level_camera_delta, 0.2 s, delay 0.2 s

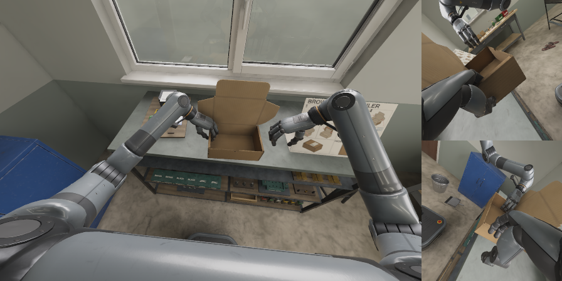R 287 450 342, 0 100 0, -98 0 17, 44, tips 17 17 123, 26 77 125, 6 77 125, -15 77 121. L -18 528 432, 10 99 -1, -99 10 13, 3, tips 20 -50 118, 26 -69 125, 6 -69 124, -14 -67 121. Base. Head 5 52. Camera 1545, 0 79 62, 100 0 0

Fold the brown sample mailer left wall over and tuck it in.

R499500501500500500501t500500500i500500500m500500500r500500500 L499500501500500500497t505477485i499515496m500504498r500503499 B520501565
